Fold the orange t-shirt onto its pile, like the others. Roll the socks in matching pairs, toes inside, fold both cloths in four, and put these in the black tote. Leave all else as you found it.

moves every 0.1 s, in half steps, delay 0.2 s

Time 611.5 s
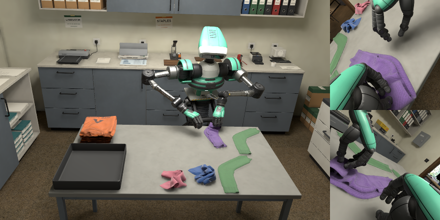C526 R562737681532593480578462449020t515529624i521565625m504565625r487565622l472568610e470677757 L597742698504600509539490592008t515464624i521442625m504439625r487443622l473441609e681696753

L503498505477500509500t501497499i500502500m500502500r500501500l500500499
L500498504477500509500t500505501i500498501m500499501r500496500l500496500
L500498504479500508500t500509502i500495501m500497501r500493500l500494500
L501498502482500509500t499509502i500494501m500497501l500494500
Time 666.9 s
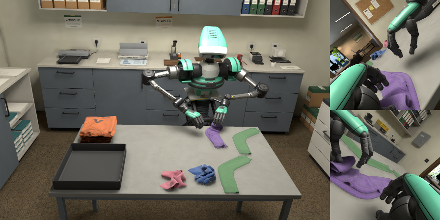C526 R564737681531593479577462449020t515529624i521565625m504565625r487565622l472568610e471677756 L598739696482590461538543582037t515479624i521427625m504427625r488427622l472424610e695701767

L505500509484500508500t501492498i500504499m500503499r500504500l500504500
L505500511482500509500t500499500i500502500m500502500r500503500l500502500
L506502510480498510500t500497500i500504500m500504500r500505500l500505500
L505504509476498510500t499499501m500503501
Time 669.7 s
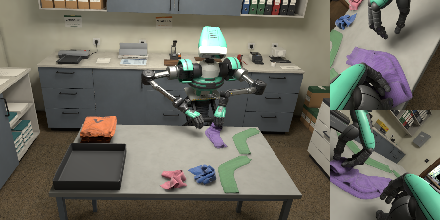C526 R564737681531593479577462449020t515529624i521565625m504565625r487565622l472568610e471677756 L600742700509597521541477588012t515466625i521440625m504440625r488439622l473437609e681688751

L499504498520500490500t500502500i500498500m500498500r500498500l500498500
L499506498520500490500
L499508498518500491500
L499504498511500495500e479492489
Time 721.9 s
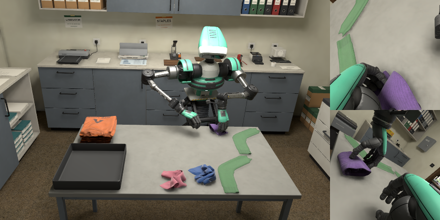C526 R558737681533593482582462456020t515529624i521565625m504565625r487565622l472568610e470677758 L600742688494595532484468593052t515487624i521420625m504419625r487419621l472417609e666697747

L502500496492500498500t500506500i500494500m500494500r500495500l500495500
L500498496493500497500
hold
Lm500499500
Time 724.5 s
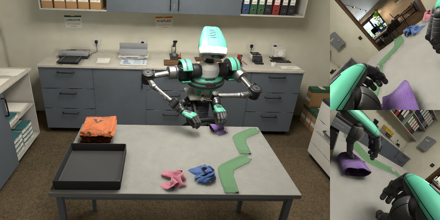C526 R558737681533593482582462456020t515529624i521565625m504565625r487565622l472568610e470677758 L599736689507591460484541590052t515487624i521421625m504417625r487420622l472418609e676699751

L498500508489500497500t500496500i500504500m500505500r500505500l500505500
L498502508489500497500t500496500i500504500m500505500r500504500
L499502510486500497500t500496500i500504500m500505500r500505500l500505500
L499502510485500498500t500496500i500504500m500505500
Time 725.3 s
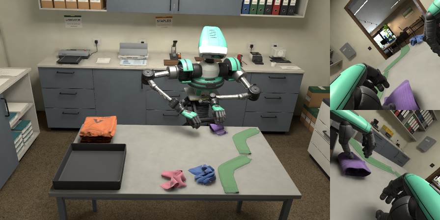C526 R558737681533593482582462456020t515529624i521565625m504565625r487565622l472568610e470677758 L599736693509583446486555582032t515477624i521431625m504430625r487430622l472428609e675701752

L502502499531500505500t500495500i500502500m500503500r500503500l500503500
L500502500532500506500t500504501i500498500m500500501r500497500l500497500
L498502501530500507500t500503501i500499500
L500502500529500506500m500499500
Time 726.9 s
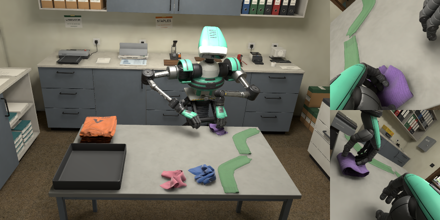C526 R558737681533593482582462456020t515529624i521565625m504565625r487565622l472568610e470677758 L598741695496597525483475595038t515480624i521427625m504426625r487426622l472424609e671699749

L500502500503500501500m500499500
hold
L501502502
hold
Li499499500
hold
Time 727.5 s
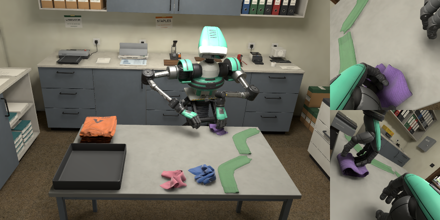C526 R558737681533593482582462456020t515529624i521565625m504565625r487565622l472568610e470677758 L598741695494595531483469594041t515481624i521425625m504425625r487425622l472423609e669699749

L500500504m500499500r500499500l500499500
L498502513
L498502520t500501500i500499500m500499500
L497502525497500499500e509498504
L495502526m500498500r500499500l500499500
L495502526
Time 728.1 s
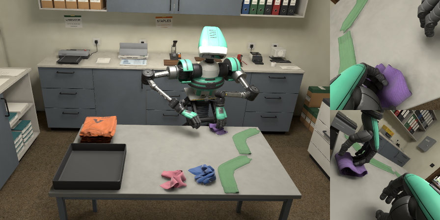C526 R558737681533593482582462456020t515529624i521565625m504565625r487565622l472568610e470677758 L598741698494595530483469594042t515482624i520424625m504424625r487424622l472422609e670700749

L497502525500500500500t500501500i501499500
L496502524m500499501
L496502524497500499500t500501500i501499500m500499501r500499500l500499500
L497502525
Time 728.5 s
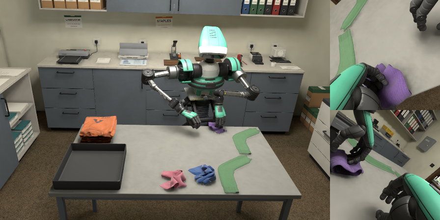C526 R558737681533593482582462456020t515529624i521565625m504565625r487565622l472568610e470677758 L597741703495596529483471594044t515482624i521423625m504423625r487423622l472422609e672700750

L495502526t500501500
L495502526500500500500m500499500
L497502525499500498500i499499500l500499500
L497504525499500498500
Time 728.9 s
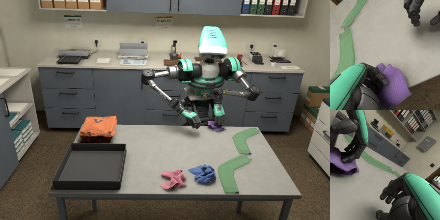C526 R558737681533593482582462456020t515529624i521565625m504565625r487565622l472568610e470677758 L596742708495596527483472595045t515483624i522422625m504422625r487422622l472421609e673701751

L496504524494500499500t500502500i499497500m500497500r500498500l501497500
L495504519485500498500i500497501
L498506515479500496500t500504500i500495501m500495500r500496500l500497500
L498508513476500496500m500495500
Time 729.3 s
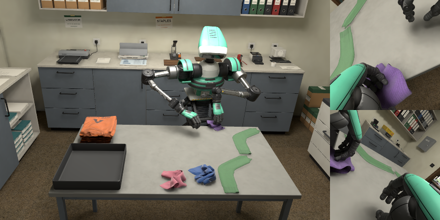C526 R558737681533593482582462456020t515529624i521565625m504565625r487565622l472568610e470677758 L595742713496597523483476596048t515484624i521421625m504421625r487421622l472419609e674702752

L497510511476500496500t501504500i500496500m500495500r500496500l500497500
L497510511476500496500t501503500i500496499m500495500l500497500e506498501
L499510510476500496500t500505500i500494499m500494500r500496500l500496500
L499510510479500496500t500504500m500495500l500498500
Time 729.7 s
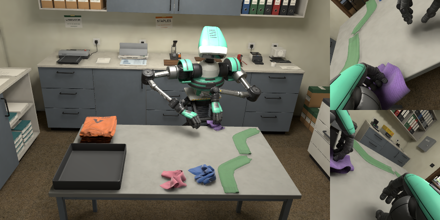C526 R558737681533593482582462456020t515529624i521565625m504565625r487565622l472568610e470677758 L595743714499600508483492598056t515488624i521417626m504416625r487418622l472416609e675703753

L499510510482500497500t500504500i501495500m500495501r501496500l500497499
L499510510483500496500t500504500i501495500m500495501r501496500
L498510508482500497500l500497499
L499510506479500496500
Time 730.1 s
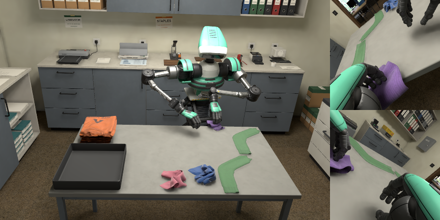C526 R558737681533593482582462456020t515529624i521565625m504565625r487565622l472568610e470677758 L595745716501600492483508598066t515492624i521411625m504411625r487413622l472412609e675703753

L499510503476500496500
L499512503476500496500i500501500m501500500
L499512503476500496500t500501500l500499500e491502496
L499512503476500496500e490500495
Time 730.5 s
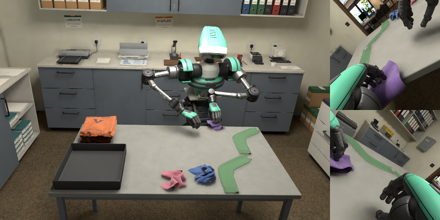C526 R558737681533593482582462456020t515529624i521565625m504565625r487565622l472568610e470677758 L595746717505597474483526595073t515495624i521408625m504407626r488410622l472409608e674705753

L498512501475500497500t500501500r500499500
L498512501475500497500t500501500m499501499
L500512500479500496500t500498500i500504501m499503500r500501500l500502501
L501508497483500496500t500496500i500503501m499500500r500504500l500504501
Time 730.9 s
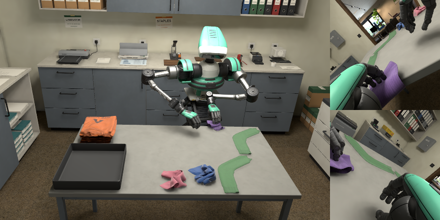C526 R558737681533593482582462456020t515529624i521565625m504565625r487565622l472568610e470677758 L595748716507591459484541590073t515496624i521408625m505408626r488410622l472408608e672705753

L501504494486500497500t500499500i500502500m500501500r500501500l500503501
L501504494487500498500t500497500i500504500m500505500r500503500l500502500
L501504494487500498500t500495500r500505500l500503500
L501502494487500498500i500505500m500505500
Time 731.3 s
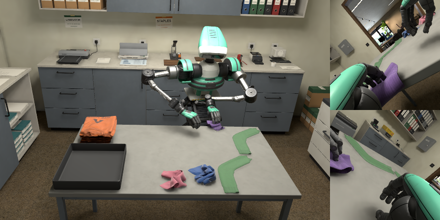C526 R558737681533593482582462456020t515529624i521565625m504565625r487565622l472568610e470677758 L595749716509584447486554583069t515494624i521410626m504409625r488412622l472411609e670706752

L501502494487500498500t500495500i500505500m500505500r500505500l500504500e496510505
L501504494486500497500i500505500m500505500
L501504494485500498500t500496500i500505500m500505500r500504500l500504500e496520509
L500504496482500497500i500505500m500505500e498528515
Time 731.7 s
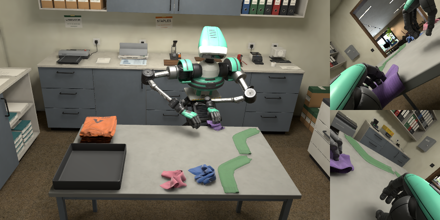C526 R558737681533593482582462456020t515529624i521565625m504565625r487565622l472568610e470677758 L595750714511579439486562577059t515489624i521415625m504415625r488417622l472415609e669707753

L501504494482500497500t500496500i500505500m500505500r500505500l500504500e500530519
L501504494482500497500t500497500i500505500m500505500e499528522
L501504494479500496500t500494500m500502500r500504500l500504500e499530522
L501504494476500496500t500501500i500501500r500501500l501500500e496530521
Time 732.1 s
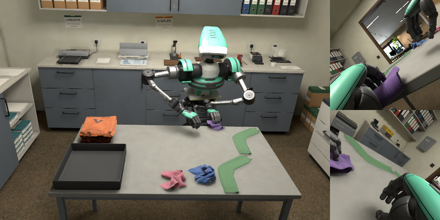C526 R558737681533593482582462456020t515529624i521565625m504565625r487565622l472568610e470677758 L595750713512569429488572568049t515484624i521421625m504421625r488422622l472420609e668714756

L501506494476500496500t500497500i500505500m500505500r500503500l500503500e495530522
L501506494474500495500t500494499i500504500m500503500r500504500l500504500e496530524
L502506496476500496500t500501500i500501500m500501500r500501500l500499500e495526522
L501504497486500497500t500499500i500501500m500501500r500502500l500502500
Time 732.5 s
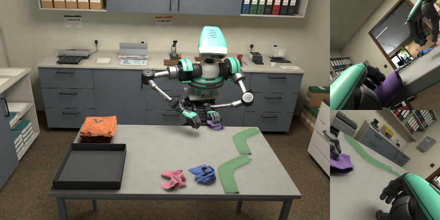C526 R558737681533593482582462456020t515529624i521565625m504565625r487565622l472568610e470677758 L596750711514557419490582557044t515482624i521423625m504423625r488424622l473422609e668718760

L501500497496500500500t501490498i500507499m500504499r500505500l500504500
Lt500499500i500503500m500503500r500501500l500501500
Lt500494499i500504499r500504500l500503500
L500502500t499505501i500501500r500498500l500498500
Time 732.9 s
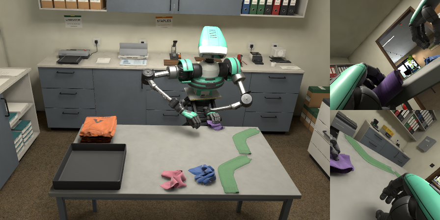C526 R558737681533593482582462456020t515529624i521565625m504565625r487565622l472568610e470676758 L596750711515548413492588547037t515478624i521426625m504426625r488428622l472426609e667721762

hold
Lr499497500
hold
Lt500502500i499500500m500500499r499498500l500498500
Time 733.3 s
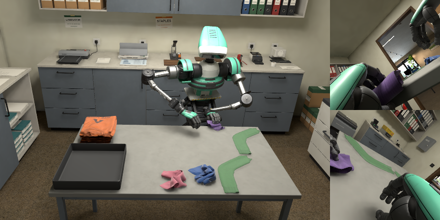C526 R558737681533593482582462456020t515529624i521565625m504565625r487565622l472568610e470677758 L596750711515548413491588547037t515478624i521426625m504427626r488426622l472425609e667722762

L501500497510500501500e512508512
L504498495518500503500t500503500i500499500m500498500r501498500l500497500e521514522
L506496494522500505500r501499500e524514528
L506496494522500505500t500502500i501499500m500498500l500498500e520512525
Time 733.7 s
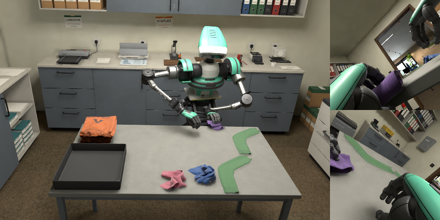C526 R558737681533593482582462456020t515529624i521565625m504565625r487565622l472568610e470677758 L596750710515553417491585553040t515480624i520425625m504425625r487424622l472423609e669723765

L505496492524500504500m500498500e517506516
L502494492525502503500t500502500i500499500m500498500r500499500l500498500
L502492492526500505500i500499500m500498500l500499500
L500492493525500506500t501502500i500498500r500498500l500498500
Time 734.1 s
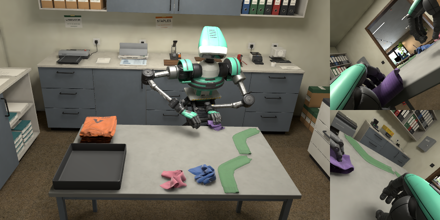C526 R558737681533593482582462456020t515529624i521565625m504565625r487565622l472568610e470677758 L597750709513568428489573567044t514482624i521423625m504423625r488423622l472421609e672724768

L501492494524500504500
L502492492524500504500t500503500i500497500m500499500r500497500l500498500
L502494492522500505500
L502494492521500504500t500503500i499497500m500498500r500497500l500497500
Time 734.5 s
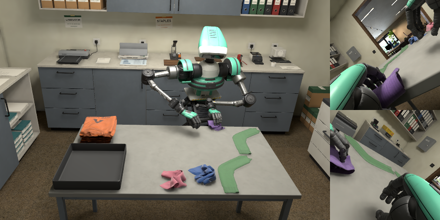C526 R558737681533593482582462456020t515529624i521565625m504565625r487565622l472568610e470677758 L597749708511579440486561578048t515484624i521421625m504421625r488422622l472419610e673724768

L502494492521500504500i499497500m500498500e502490492
L500492493521500504500t500502500m500498500
L502492492522500505500r500499500
L503492489525500503500t500502500m500498500r500498500l500499500
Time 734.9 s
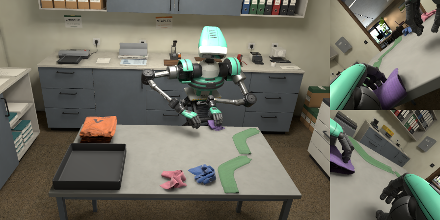C526 R558737681533593482582462456020t515529624i521565625m504565625r487565622l472568610e470677758 L597748707508588453485547587054t515487624i520418625m504419625r488419622l472416610e674723767

L503490489526500505500t500501500i501500500
L503490489526500505500t500502500m500498500r500498500l500498500
L501490490526502505500
L501488490525502506500t500502500i500498500m500498500r500498500l501498500
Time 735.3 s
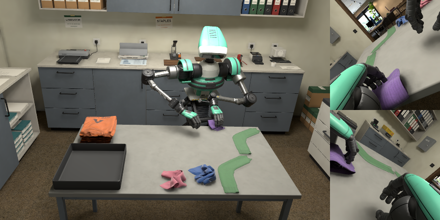C526 R558737681533593482582462456020t515529624i521565625m504565625r487565622l472568610e470676758 L598747706505595471483530594057t515489624i521417625m504417625r488417622l472415609e673721765

L503490489524500504500t500502500e493488485
L503492489524500504500t500502500i500498500m500498500r500498500l500498500e492488484
L503492489521500504500t500503500i500498500m500498500r500498500
L501492490521500504500i500498500m500498500r500498500l500499500
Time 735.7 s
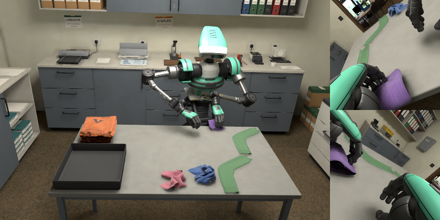C526 R558737681533593482582462456020t515529624i521565625m504565625r487565622l472568610e470676758 L598745704502599489483511598061t515491624i521415625m504415625r488415622l473412609e671720763

L503490489521500504500t500503500i500497500m500497500r500497500l500498499
L503490489519500505500t500501500i500499500m500499500r500499500l500499500
L503492489519500505500
L501494490521500504500t500498500i500502500m500502500r500502500l500501500e493480481
